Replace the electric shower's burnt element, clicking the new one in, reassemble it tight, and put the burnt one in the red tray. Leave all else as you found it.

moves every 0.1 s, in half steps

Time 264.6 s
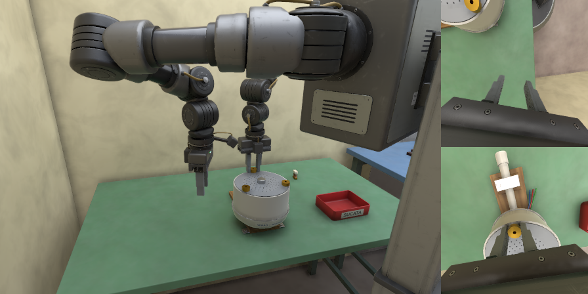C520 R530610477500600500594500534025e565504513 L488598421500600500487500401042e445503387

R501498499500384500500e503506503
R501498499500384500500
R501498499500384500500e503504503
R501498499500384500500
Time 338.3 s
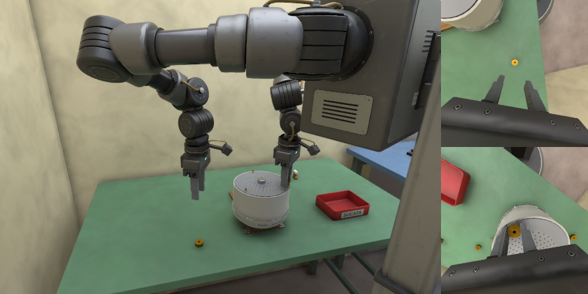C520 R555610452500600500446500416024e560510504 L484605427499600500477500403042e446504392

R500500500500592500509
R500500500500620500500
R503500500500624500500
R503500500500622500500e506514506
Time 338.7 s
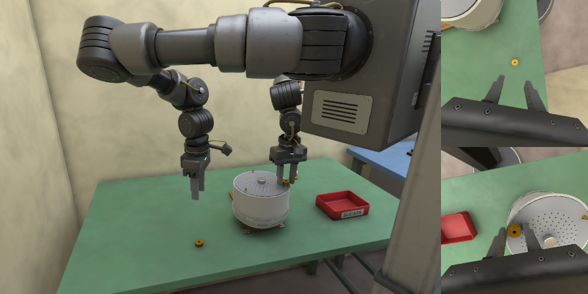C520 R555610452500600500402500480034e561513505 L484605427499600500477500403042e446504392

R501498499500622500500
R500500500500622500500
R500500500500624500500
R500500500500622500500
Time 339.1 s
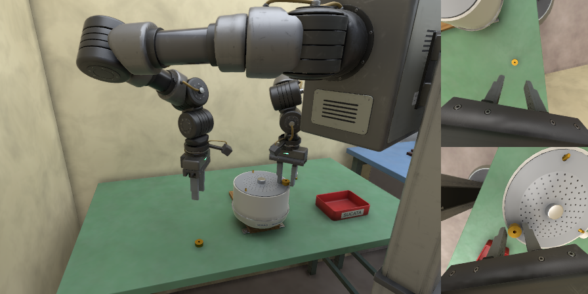C520 R555609452500600500419500559033e562516507 L484605427499600500477500403042e446504392

R500500500500622500500e501504501
R500500500501622501500e491484492
R500500500501620501500
R500500500500620500500
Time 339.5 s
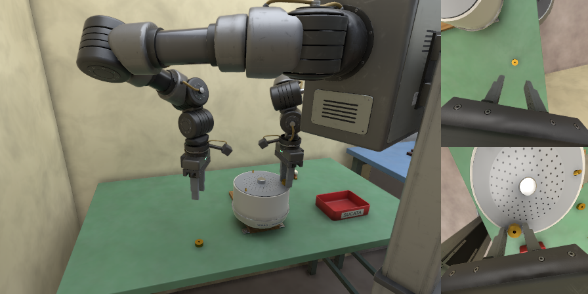C520 R555610452500600500489500599033e562515506 L484605427499600500477500403042e446504392

R500500500500622500500e504512504
R501500501500624500500e497494497
R500500500500622500500e493484493
R500498500500624500500
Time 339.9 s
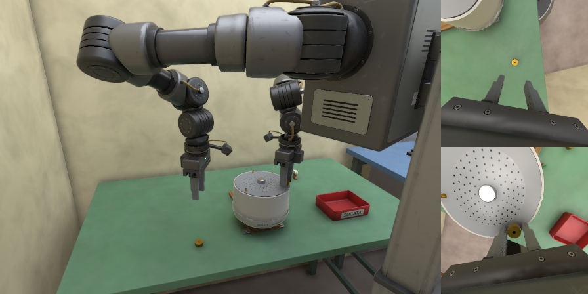C520 R555610452500600500566500575033e562515506 L484605427499600500477500403042e446504392

R501500499500624500500
R501500499500622500500
R500500500500620500500e497496497
R501500501500622500500e493482496
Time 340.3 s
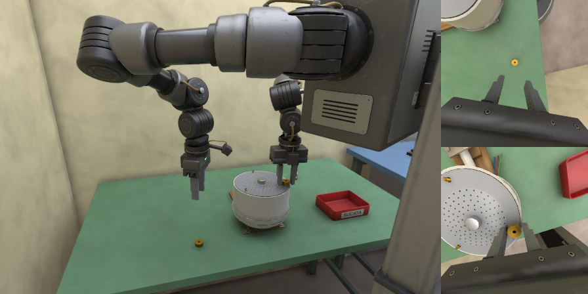C520 R555609452500600500600500501033e562517507 L484605427499600500477500403042e446504392

R500500500500622500500
R501500499500624500500
R500498500500622500500e506512506
R501500501500622500500e496488496
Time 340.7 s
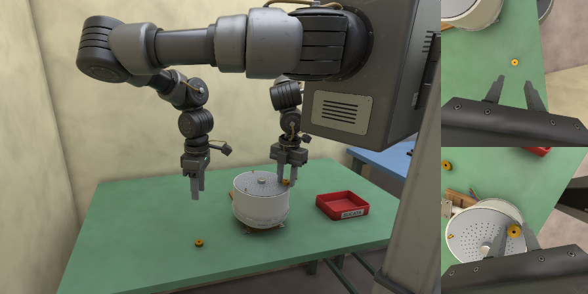C520 R555609452500600500568500426033e562517507 L484605427499600500477500403042e446504392

R500500500500608500467
R500500500500530500500e494486494
R500500500500448500500
R500500500500394500500
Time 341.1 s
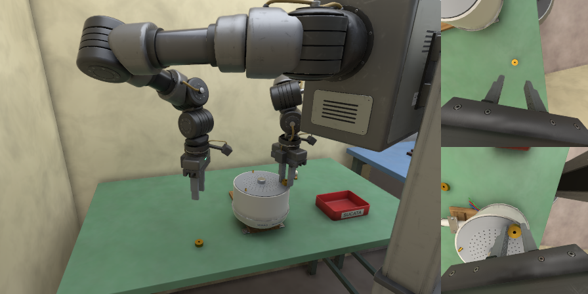C520 R555610452500600500563500422025e561514506 L484605427499600500477500403042e446504392

R500500500500382500500e494484494
R500500500500382500500
R500500500500380500500
R501500499500382500500e501504501
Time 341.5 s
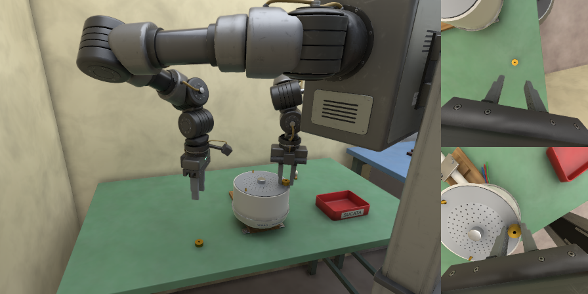C520 R555609452500600500600500492025e560511505 L484605427499600500477500403042e446504392

R501500499500382500500
R501500499500382500500
R501500499500380500500
R501500499500380500500
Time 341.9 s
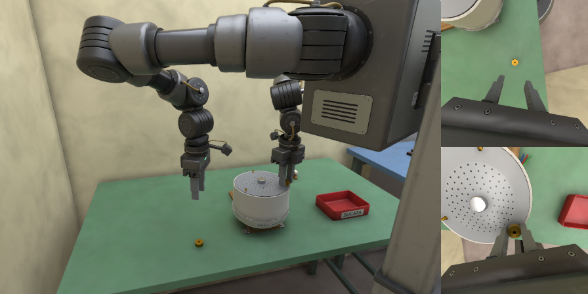C520 R555609452500600500574500567025e560511505 L484605427499600500477500403042e446504392

R501500499500382500500e506514506
R501500499500382500500
R501500499500382500500
R501500499500380500500
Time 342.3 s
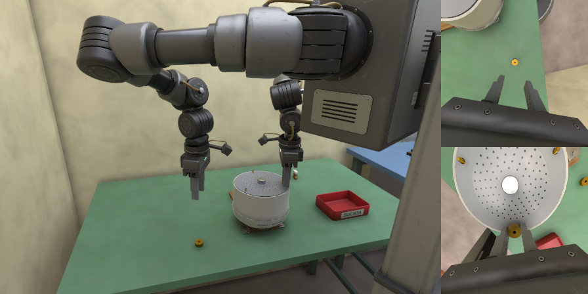C520 R555609452500600500503500600025e560512505 L484605427499600500477500403042e446504392

R501500499500382500500e500500500
R503500500500380500500e504510504
R503500500500380500500
R501500501500380500500
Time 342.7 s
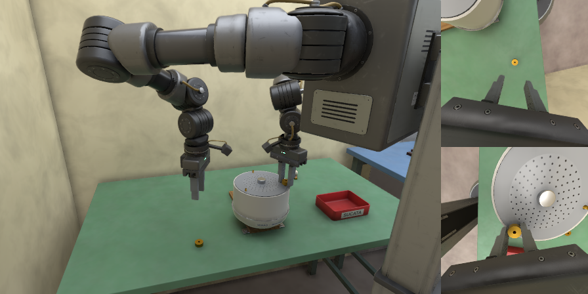C520 R555609452500600500430500571025e561512505 L484605427500600500477500403042e446504392

R501500501500382500500
R501500501500382500500e503506503
R501500501500382500500
R501500501500380500500
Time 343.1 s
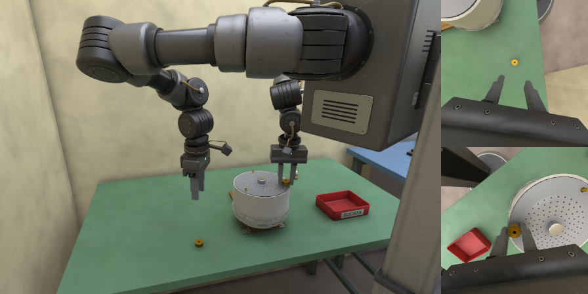C520 R555609452500600500400500498025e561512505 L484605427499600500477500403042e446504392

R501500501500380500500
R500500500500382500500
R500498500500390500500e501504501
R500496500500426500500
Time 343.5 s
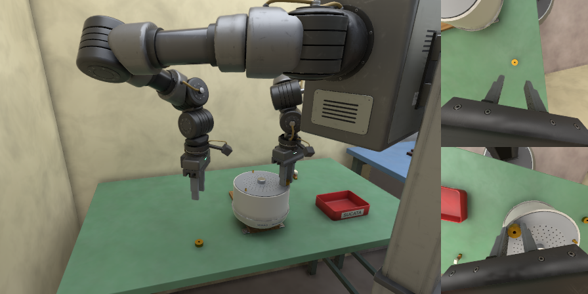C520 R555609452500600500429500429025e560510504 L484605427499600500477500403042e446504392

R500494500500468500500e507516510
hold
hold
hold
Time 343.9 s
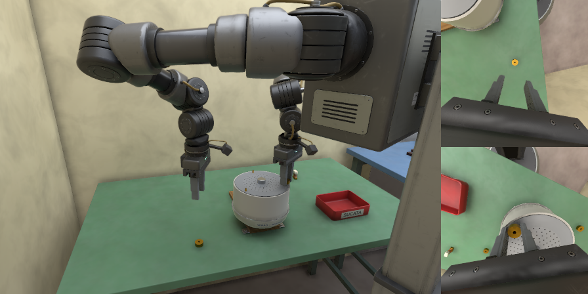C520 R555609452500600500434500425025e561512505 L484605427499600500477500403042e446504392

R500484500500502500500 L520500511
R504470504500508500500 L541500524
R521468524500520500500 L570498540e524502590
R540476545499532501500 L588498553e538502616
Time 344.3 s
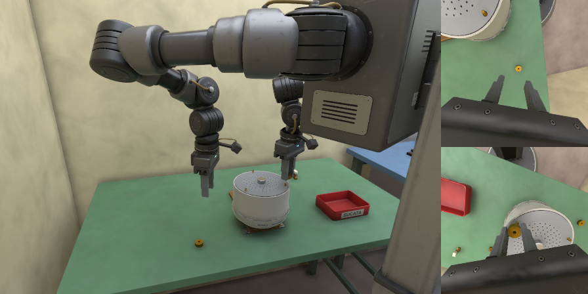C520 R557604454500600500428500431025e561508507 L493605432500600500477500403042e448504402

R560492567499540501500 L600498561
R573508580500544500500 L604498562
R579530580501544499500 L605498561
R574544576501542499500 L604500560
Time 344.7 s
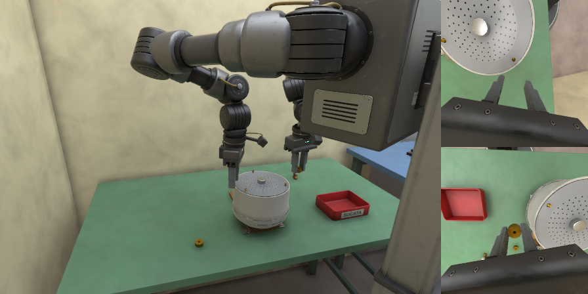C520 R571607469500600500411500455025e574510522 L513605444499600500477499403042e461506427

R569558570500542500500 L601504560
R564566569500542500500 L598506557e587512591
R564570569500542500500 L584506549e574510570
R564570569500542500500 L565506539e561506552
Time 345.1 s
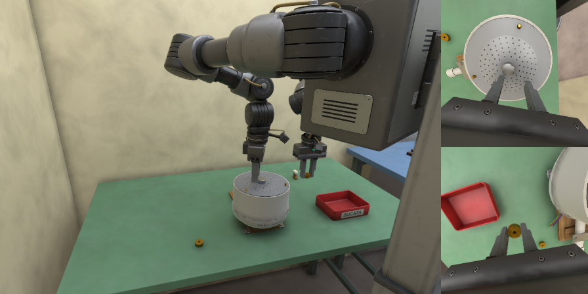C520 R584620483500600500402500482025e594521535 L531606455499600499477499403042e477509445

R563570567500542500500e633558544 L540506522
R562570566500542500500e646560534 L520504511
R562570566500542500500 L507500504
R562570566501542501500 L501500501
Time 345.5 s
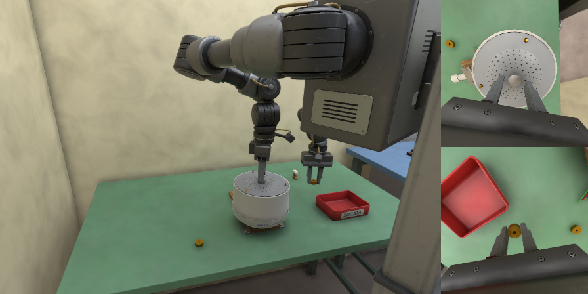C520 R596634496500600499401500511025e621532542 L535606457499600500477500403042e483509449

R557572562501542501500
R549570553501540501500
R531560534500534500500
R516548515500526500500
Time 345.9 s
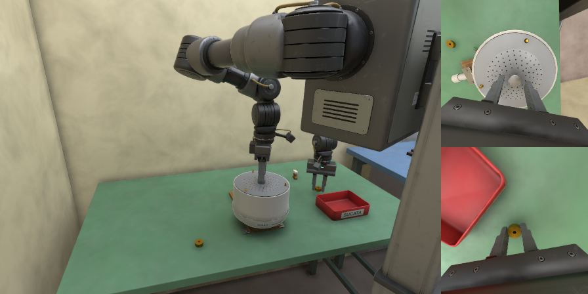C520 R605647505500600500407500536025e639538542 L536606458499600500477500403042e483510449

R503530503500516500500
R497516500
R499508499
R499504499500498500516
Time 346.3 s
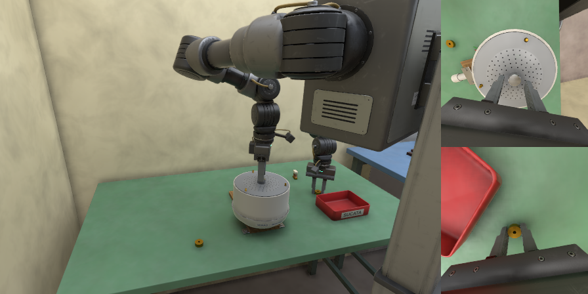C520 R605651506500600500409500540025e640541540 L535606457499600500477500403042e483510449

R500502500
R500502500
hold
hold
hold
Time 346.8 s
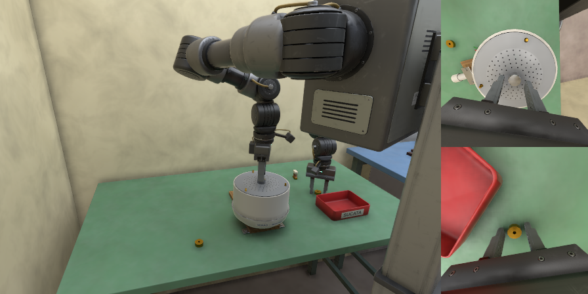C520 R605651506500600500408500540041e640542540 L535606457499600500477500403042e483510449

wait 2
L501510499
L501518499
L501520499
L500514500
